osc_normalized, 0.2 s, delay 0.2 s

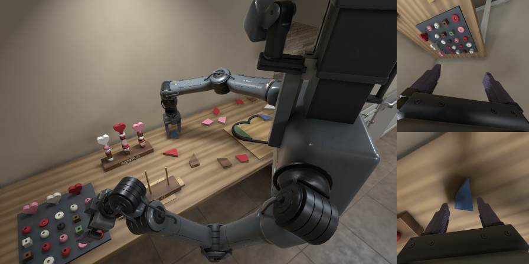R 625 -391 48, -1 0 -100, -80 -60 0, 62. L 579 333 298, 70 11 -71, -27 95 -12, 94. Base. Camera 178 566 903, 22 -74 -64, -96 -28 -1

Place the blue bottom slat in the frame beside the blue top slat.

[0.003, 0.000, -0.001, -0.005, -0.004, 0.004, -0.31, 0.000, 0.000, 0.000, 0.000, 0.000, 0.000, -1.00, 0.000, 0.000, 0.000]
